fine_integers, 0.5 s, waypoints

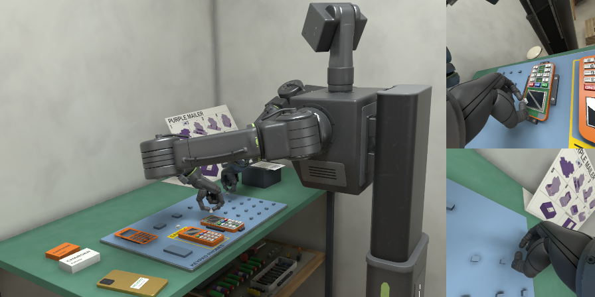R 486 -119 38, -1 1 -100, 89 -45 -1, 2, tips 15 28 91, 15 50 92, 5 36 62, -8 34 55, -18 33 50. L 424 72 44, 1 0 -100, 68 74 1, 0, tips 15 -30 91, 16 -47 92, 5 -37 58, -8 -35 52, -17 -34 47. Base. Camera -352 1107 545, 56 -80 -23, -82 -57 -3
48608,-11892,3825,-26612,-16398,-32,219,1467,2835,9052,1521,5015,9188,543,3614,6246,-839,3384,5525,-1795,3277,4991,42370,7214,4420,11343,29164,27,0,1506,-3038,9063,1572,-4731,9175,530,-3656,5806,-801,-3461,5219,-1750,-3389,4713,0,0,0

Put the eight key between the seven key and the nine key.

51341,-16717,1942,-29679,-10238,4,153,1463,2842,9059,1521,4994,9185,541,3622,6264,-842,3385,5504,-1812,3316,4973,32921,7695,3252,21055,23316,-5,10,1557,-3307,8950,1588,-4554,9034,527,-3656,5795,-807,-3470,5204,-1724,-3389,4705,-6,13,1
